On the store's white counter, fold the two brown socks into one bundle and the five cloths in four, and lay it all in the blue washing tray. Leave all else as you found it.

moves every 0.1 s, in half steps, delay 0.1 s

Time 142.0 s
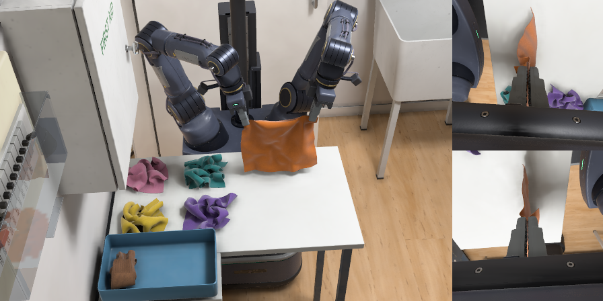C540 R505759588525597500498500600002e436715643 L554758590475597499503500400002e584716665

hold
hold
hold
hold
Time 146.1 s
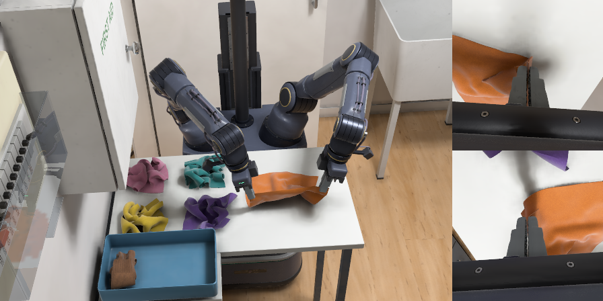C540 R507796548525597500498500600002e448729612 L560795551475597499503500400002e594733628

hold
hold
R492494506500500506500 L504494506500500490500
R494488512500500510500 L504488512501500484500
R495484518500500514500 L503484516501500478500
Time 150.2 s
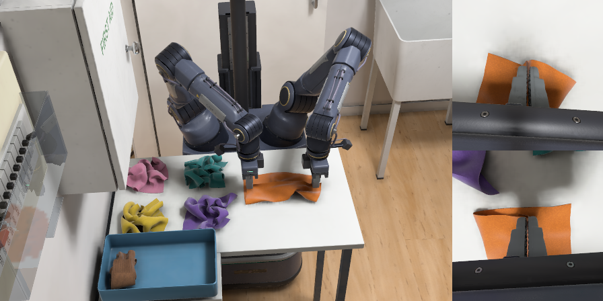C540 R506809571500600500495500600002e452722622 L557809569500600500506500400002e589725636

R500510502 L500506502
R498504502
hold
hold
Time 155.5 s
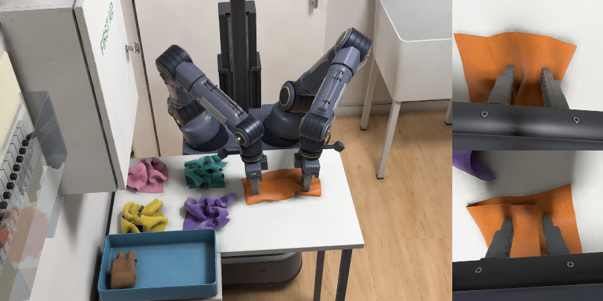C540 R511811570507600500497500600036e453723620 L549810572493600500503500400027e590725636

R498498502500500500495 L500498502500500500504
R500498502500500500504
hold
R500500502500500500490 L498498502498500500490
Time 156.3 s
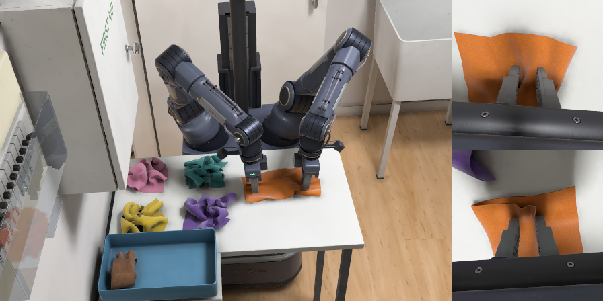C540 R510811570508600500497500600020e452723620 L549811572492600500503500400020e590725637

L500498502500500500504
R500498502500500500497 L500498502500500500497
hold
hold
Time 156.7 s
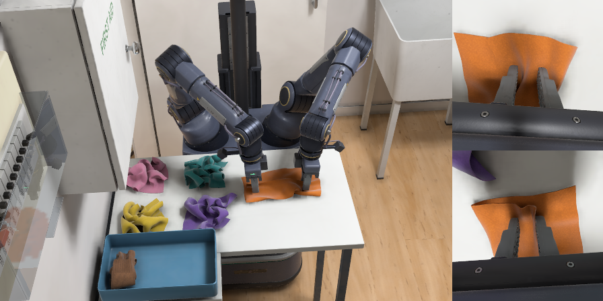C540 R511811570507600500497500600024e453723620 L549810572492600500503500400024e590725636

R498500502
hold
hold
R498500500500500500492 L498498502500500500493
hold
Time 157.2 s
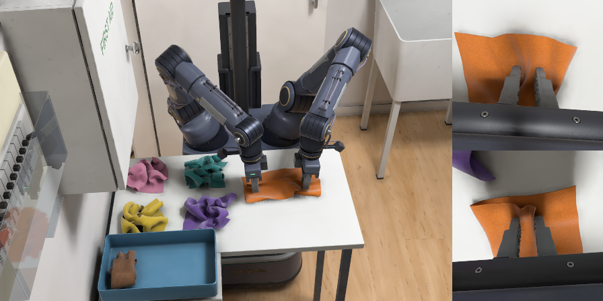C540 R511811570507600500497500600017e452723620 L550810572492600500503500400017e590725636

R500500502500500500503
hold
R500500502498500500497 L500498502500500500497
R498500502498500500494 L500498502500500500497
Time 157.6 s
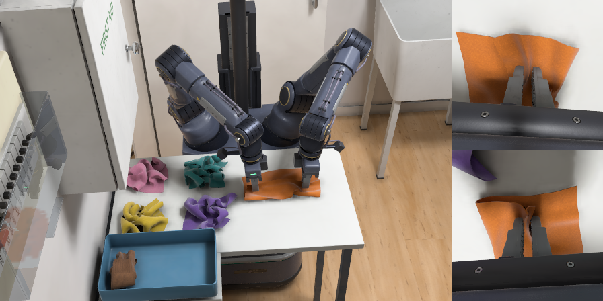C540 R511811570507600500497500600012e453723620 L549810572492600500503500400010e590725636

R498500502500500500494 L500498502498500500504
R498500502500500500494
hold
R500498502500500500504
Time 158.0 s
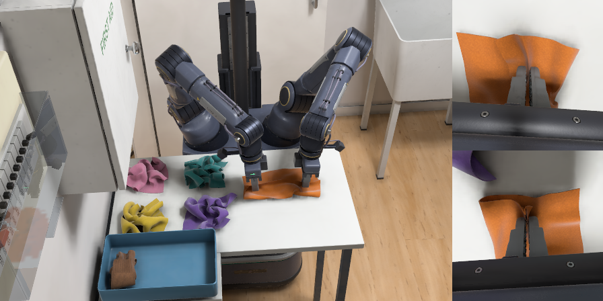C540 R510811570507600500497500600003e452723620 L550810572492600499503500400004e590725637

R500500502500500500495 L498500500500500498495
hold
hold
L500498502
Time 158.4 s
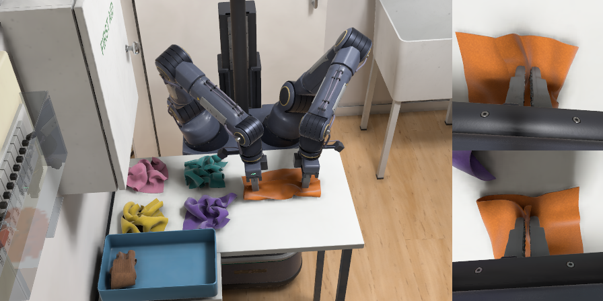C540 R511811570507600500497500600006e453723620 L549810572493600499503500400004e589725636

hold
hold
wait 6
R498488498 L500488500
R498478494 L500476496
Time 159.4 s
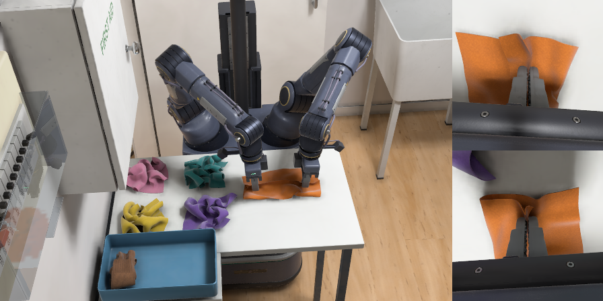C540 R511811570507600500497500600003e453723620 L549810572493600499503500400002e589725636

R498470492 L498470494
R500466492 L498468492
R500468492 L498470494
R500474494 L498474496
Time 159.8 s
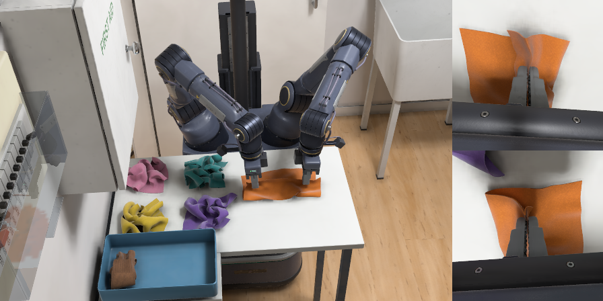C540 R510805569507600500497500600003e452723621 L550805570493600499503500400002e589725637

R498484496 L498484498
hold
hold
L500500502
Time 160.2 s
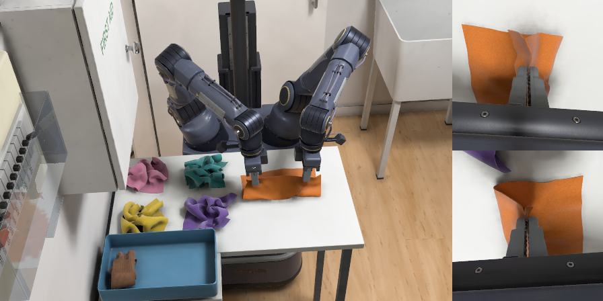C540 R510802567507600500497500600003e452723621 L549802569493600499503500400002e589724637

hold
hold
hold
L500498500
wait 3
R498492490502500500500 L500494492502500500500
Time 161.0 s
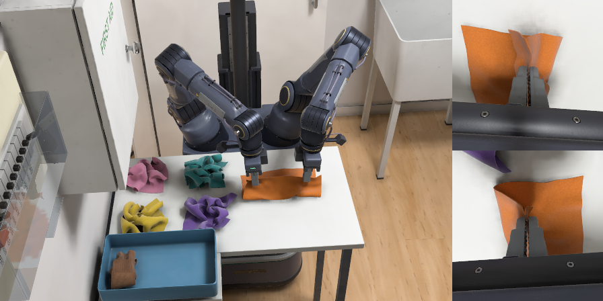C540 R510802567507600500497500600003e452723621 L550802569493600499503500400002e589725637

R499484478504500500500 L499488482504500500500
R499482470506500500500 L499484476506500500500
R499482468506500500500 L499484472506502500500
R499484464506500500500 L499486470506502500500
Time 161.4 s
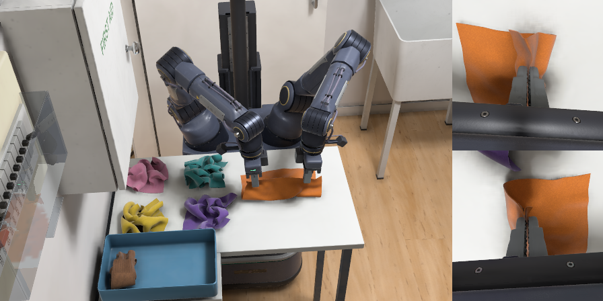C540 R510799563507600503497498600003e454725618 L550800566493600502503503400002e588726633

R497488464506500500500 L499490470506500500500
R499496466508500500500 L499498470508500500500
R499504466508500500500 L499504468508500500500
R499514464506500500500 L501512468506500500500
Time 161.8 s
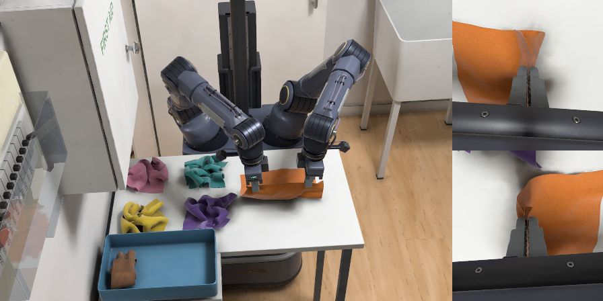C540 R510797555507599508497492600003e457730611 L550798559492599508503508400002e587730625

R499518464506500500500 L501516468506500500500
R499522466508500500500 L499520468508500500500
R499524468508500500500 L499522468508500500500
R499528468508500500500 L499526468508500500500
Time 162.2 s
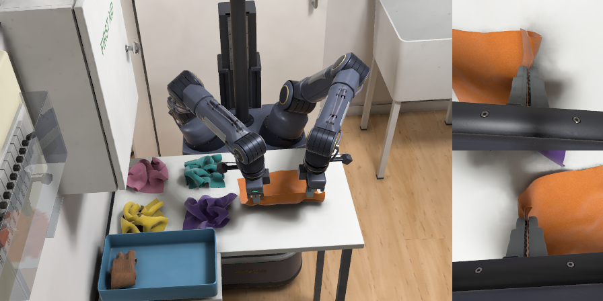C540 R511801547507599514497487599003e462737604 L550801551492599513503513401002e585736616

R501530470506500500500 L499528472506500500500
R499532472506500500500 L499528474506500498500
R499528478506500500500 L501524480506502498500
R498516488 L500514490
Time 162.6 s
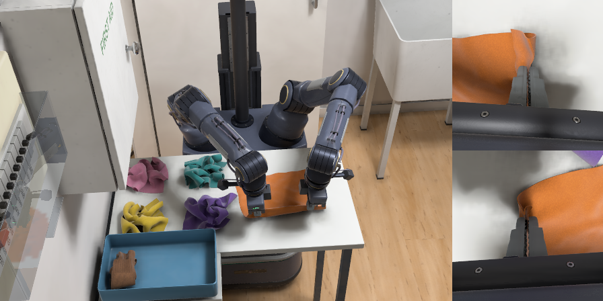C540 R511807540506598519497481598003e467747596 L550808544492598519503519402002e581743607

R500506498 L500506498500500500500
hold
L498498502
hold
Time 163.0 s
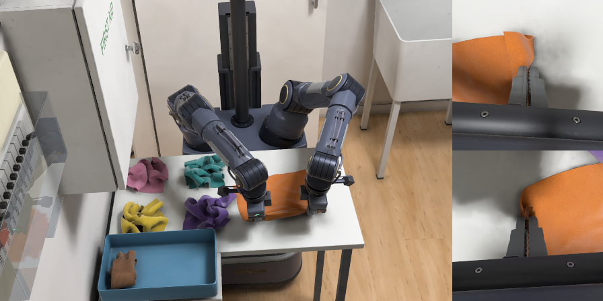C540 R511810538506598520497480598003e468751595 L550810543492598520502520402002e580745605

R498498502500500500510 L498498500500500500510
R498498500500500500509 L500498498
R500496496500500500521 L500496496500500500522
R500496492 L498496494
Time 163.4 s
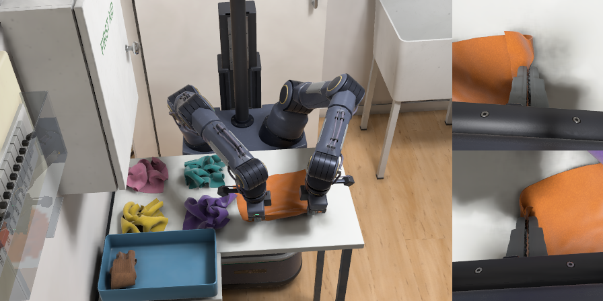C540 R511810538506598520497480598003e468751595 L550809542492598520502520402002e580746605

R498494492500500500528 L498494492500500500532
R498486494496500500500 L498486494496500500500
R500478496490500500513 L500476496490500500509
R498470500486500500500 L500470498486500500500
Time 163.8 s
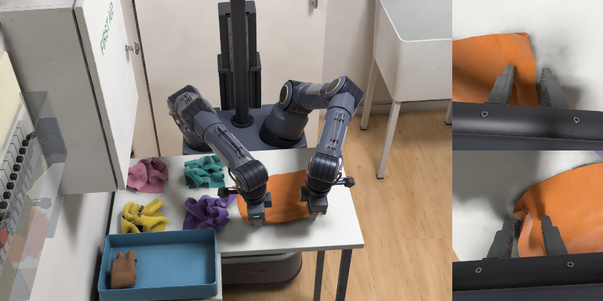C540 R511808536506598520497480598034e470753594 L550808540492598520502520402034e579746604

R496470502484500499500 L500472502484500499500
R492474512486500498500 L504476512486498502500
R487480528488500498500 L511480524488498502500
R478484545488502496500 L521482541488500502500
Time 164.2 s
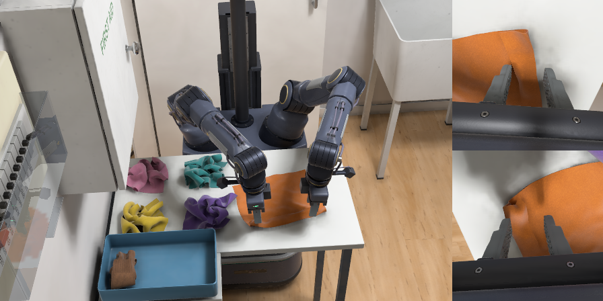C540 R510803536507599509497491600040e466744599 L551803541492599509503509400040e582741610

R474486557490502496504 L526484551490500504504
R472486559492500496500 L524486553492500504500
R476490549494500496500 L521490545494500504500
R483494529496500498500 L511494526496500502500e517490529
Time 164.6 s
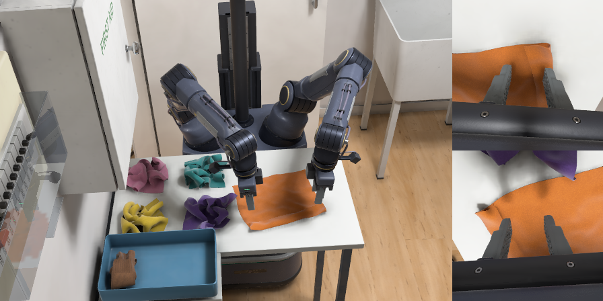C540 R506800547510600502497499600040e455731609 L556800550490599501503502400040e588733623

hold
hold
L500500502
hold
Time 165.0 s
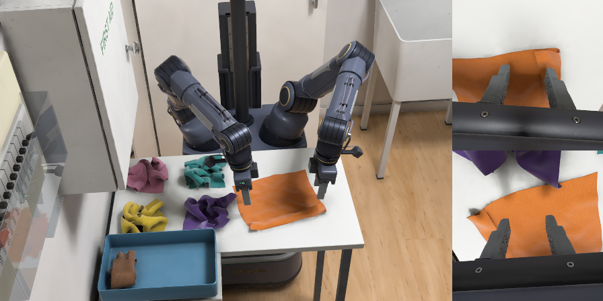C540 R504799550511599500497500600044e452728613 L557799553489599499503500400044e590731627

hold
hold
R496510496500492504500 L496508510500490496500
R494520488498482508500 L489520518502482492500
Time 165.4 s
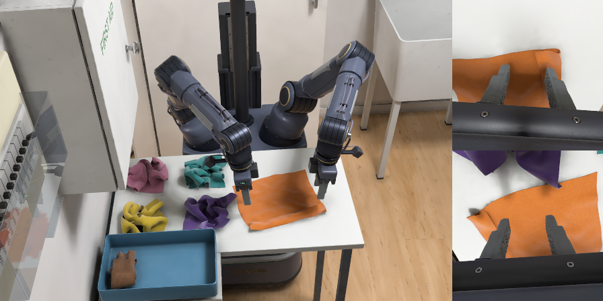C540 R504799550510599500497500600044e452728613 L557799553489599500504500400044e590731627

R493528484498478510500 L485528522502478488500
R491530484498478512497 L485530522500478488497
R490532488498480510500 L487530520500480490500
R494526492500484506500 L491526516500486494500
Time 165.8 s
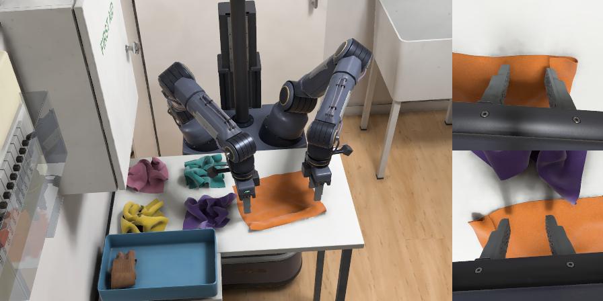C540 R502806547502600500481500598044e455731609 L555806558498600500520500402044e588729628

R498522496500492504500 L494520510500492496500
R498516500 L496516504
R498512502 L498512502
R498510502 L500510502
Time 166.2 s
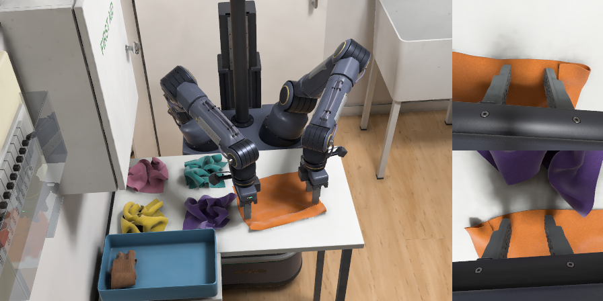C540 R502810546500600500476500597041e456733607 L554811559500600500525500403041e587729627

R500506502
hold
hold
R500502502500500500492 L500502502500500500493
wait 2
L500502502500500500504
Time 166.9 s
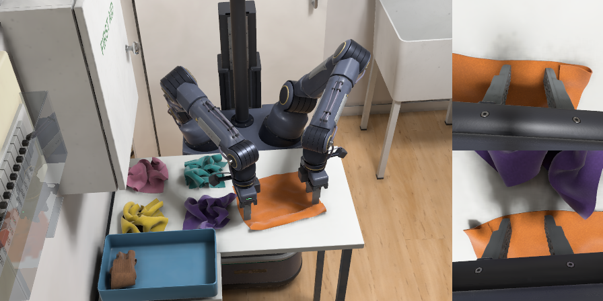C540 R502811545500600500476500597041e456734607 L554811559500600500525500403041e587730626

R500502502500500498503
hold
R500502502500500500497 L500502502500500500496
hold
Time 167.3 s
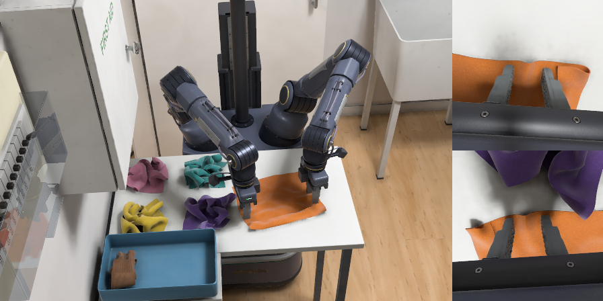C540 R502811545500600500476500597033e456734607 L554811559500600500525500403035e587730626

L500502502500500500496
hold
hold
hold
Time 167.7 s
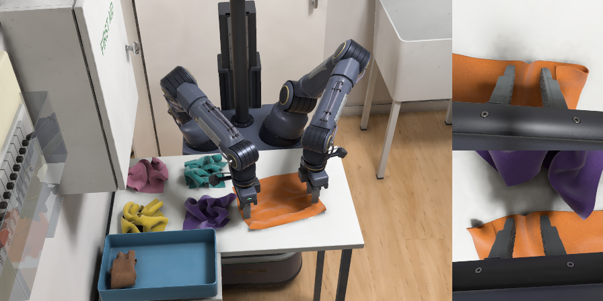C540 R502811545500600500476500597031e456734607 L554811559500600500525500403031e587730626

R500502502500500500496 L500502502500500500495
hold
hold
hold
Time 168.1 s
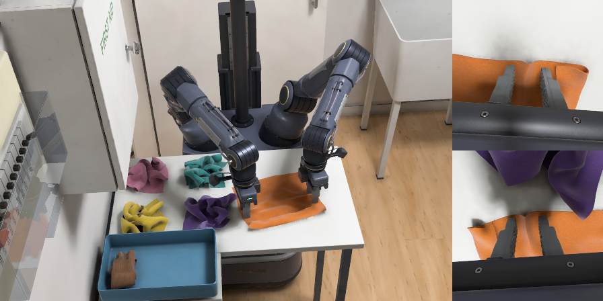C540 R502811545500600500476500597027e456734607 L554811559500600500525500403031e587730626

hold
hold
R500502502500500500495 L500502502500500500496
hold
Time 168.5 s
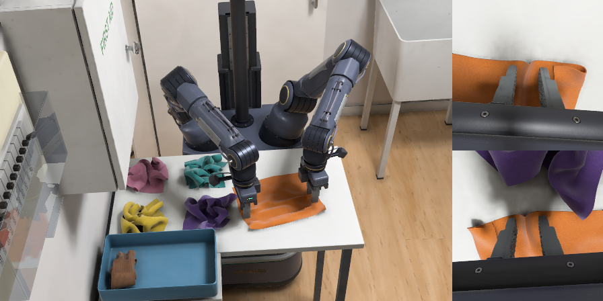C540 R502811545500600500476500597027e456734607 L554811559500600500525500403023e587730626

hold
hold
hold
hold
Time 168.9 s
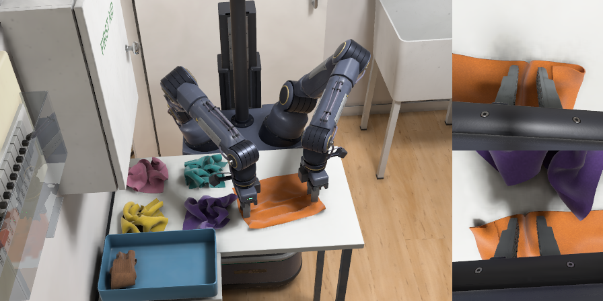C540 R502811545500600500476500597022e456734607 L554811559500600500525500403023e587730626

R498504502500500498496 L500502502500500500495
hold
hold
hold
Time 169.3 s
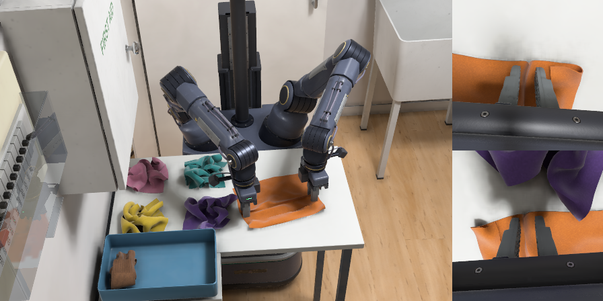C540 R502811545501600500476501597018e456734607 L554811559500600500525500403018e587730626

R500504502500500500495 L498502502500500500495
hold
hold
hold
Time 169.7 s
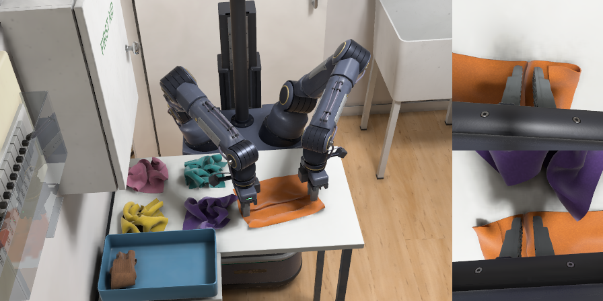C540 R502811545500600500476501597013e456734607 L554811559500600500525500403013e587730626

R498504502500500500496 L500502502500502502497
L500502502500502502506
L500502502500500500500
hold
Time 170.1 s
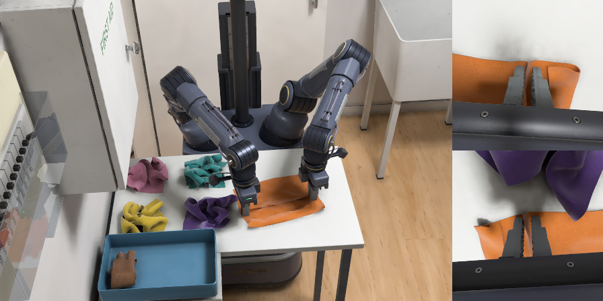C540 R502811545500600499476501597009e456734607 L554811559499600500524500403010e587730627

R498504502500500500497 L498504502500500500505
hold
R500504502500500500504
hold
R498504504502500500495 L500502502500500500490
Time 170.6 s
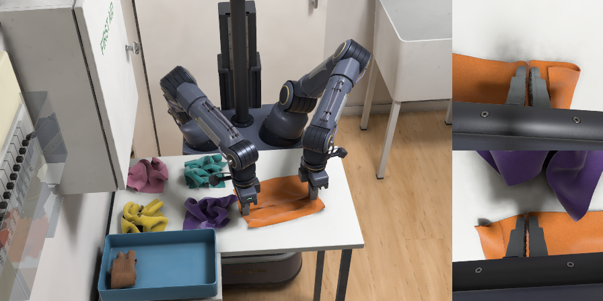C540 R502811545500600499475501597003e456734607 L554811559500600500525500403005e587730626

hold
hold
R500504502
hold
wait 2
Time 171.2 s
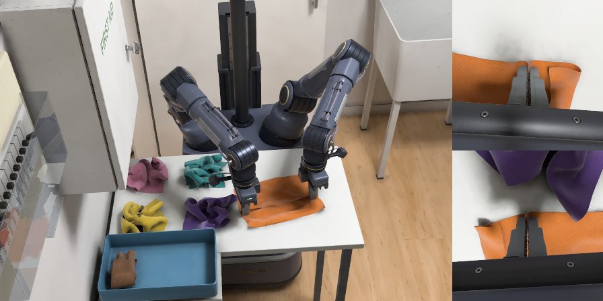C540 R502811545500600500475500597002e456734607 L554811559500600500525500403002e587730627

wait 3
R502492504500502500500 L502492500500502500500
R504482506500504500500 L506480498
R506470508 L506470498500504500500
R506464510500504500500 L506464498500504500500
R506458510498506500500 L506460496500506500500
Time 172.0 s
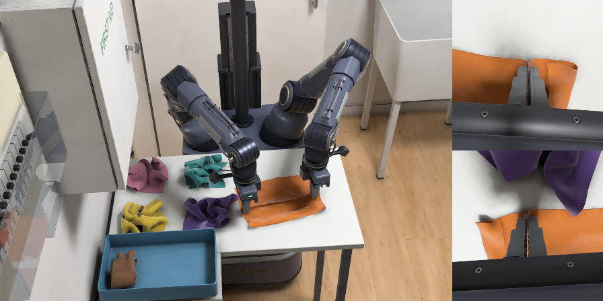C540 R503808546500600500477500597002e456733608 L555808558500600500523500403002e587729628

R504456510500508500500 L506456494500508500500
R504452512500510500500 L504452496500510500500
R504448514500510500500 L504448496500510500500
R501444518500512500500 L506444496500512500500
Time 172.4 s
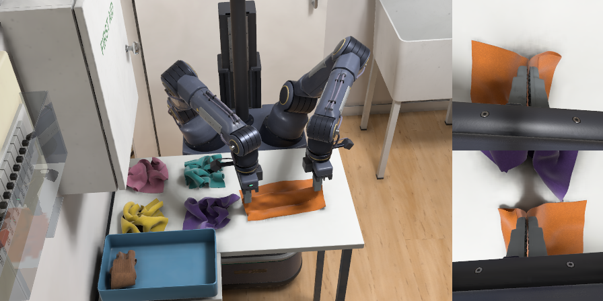C540 R504799548500600500483500599002e457730610 L556799557500600500518500402002e587728629

R501444518500512500500 L506444494500512500500
R501446516500512500500 L504448494500512500500
R502450514500512500500 L504450494500512500500
R502458514500510500500 L502456496500510498500
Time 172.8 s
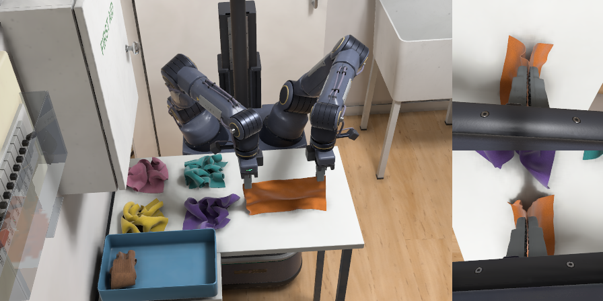C540 R504787551500600500491500600002e457727614 L558787556499600500509500400002e586727629

R502464512500508500500 L502466498500508498500
R500478508 L502480498
L500492500
hold
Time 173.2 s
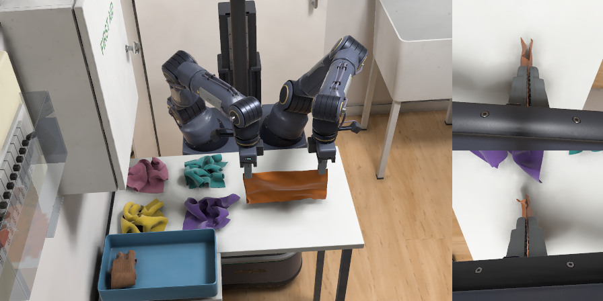C540 R505780553500600500497500600002e458726616 L559780555500600500503500400002e585727628

hold
hold
hold
hold
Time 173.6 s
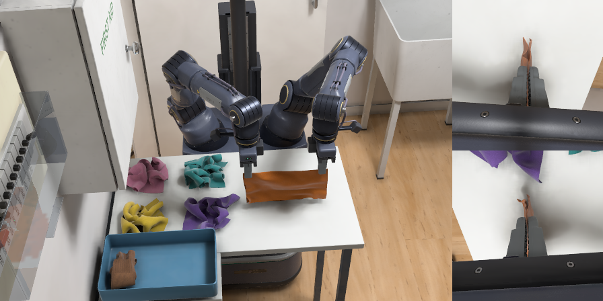C540 R505780553500600500497500600002e458726616 L559780555500600500503500400002e585727628

hold
hold
hold
hold
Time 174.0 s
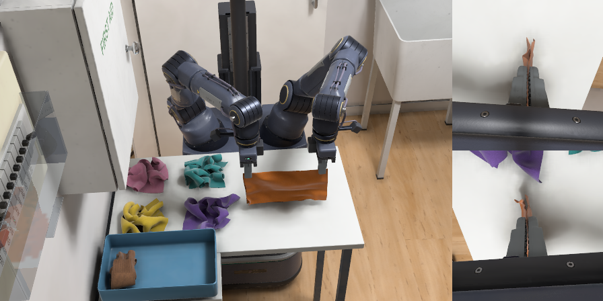C540 R505780553500600500497500600002e458726616 L559780555500600500503500400002e585727628

hold
hold
hold
hold
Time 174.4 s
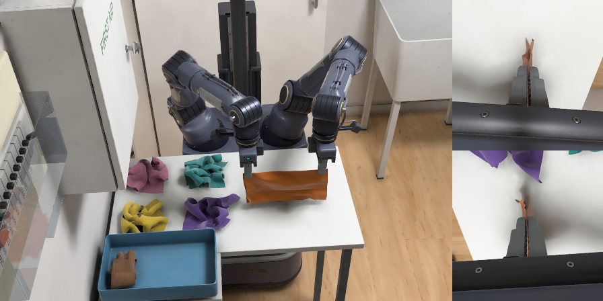C540 R505780553500600500497500600002e458726616 L559780555500600500503500400002e585727628

hold
hold
hold
hold
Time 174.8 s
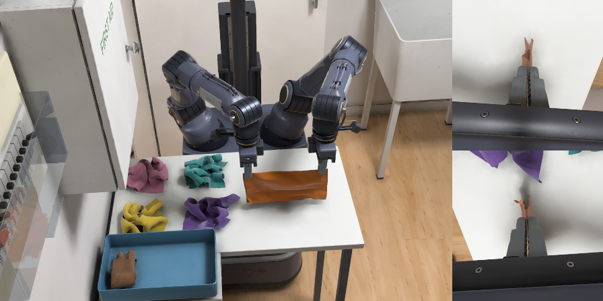C540 R505780553500600500497500600002e458726616 L559780555500600500503500400002e585727628

hold
hold
hold
hold
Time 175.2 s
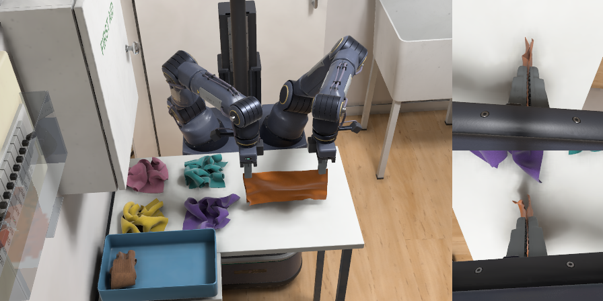C540 R505780553500600500497500600002e458726616 L559780555500600500503500400002e585727628

hold
hold
R498508508496502500500 L500508508496502500500
R498520514494502500500 L500520514492502500500
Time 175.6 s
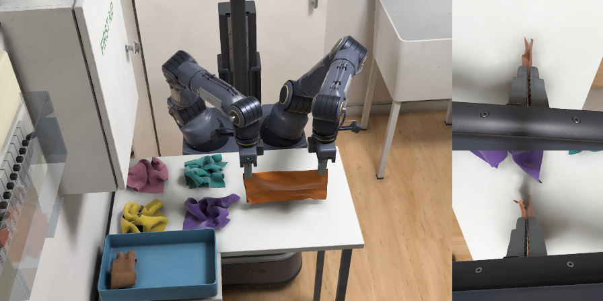C540 R505780553500600499497501600002e458726616 L559780555500600500503500400002e585727628

R497526520490500500500 L499526520490500500500
R497528520488500500500 L501528520490500500500
R497528524488500500500 L499528524488500500500
R497528526486500498500 L499526526486500500500
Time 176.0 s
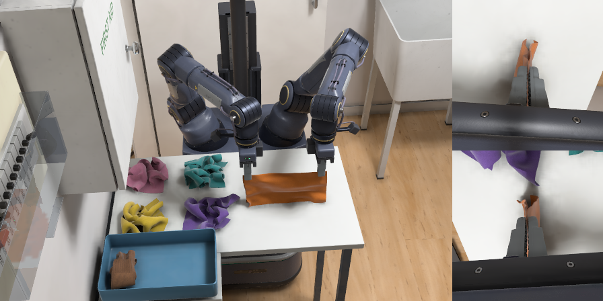C540 R505786557500600492498508600002e454723621 L559786558500600493503493400002e587725635

R497528530484500497500 L497528530484500499500
R497528532482500499500 L499528532482500499500
R499528532482500499500 L499526534482500499500
R499528534482500499500 L499526534482500501500
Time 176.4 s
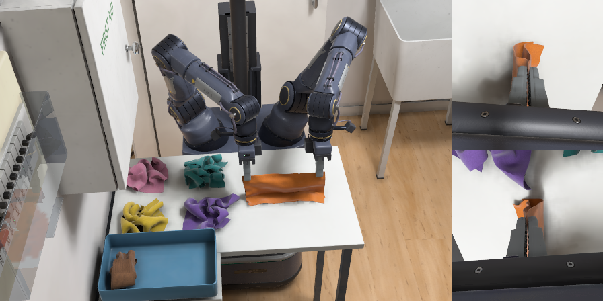C540 R504792563501598480498520598002e450719628 L559792564501598480503480402002e587721646

R497526534482500499500 L497526534480500501500
R499526534480500499500 L497528534480500499500
R499524532480500499500 L499524534480500499500
R497526534480500499500 L499524534482500499500
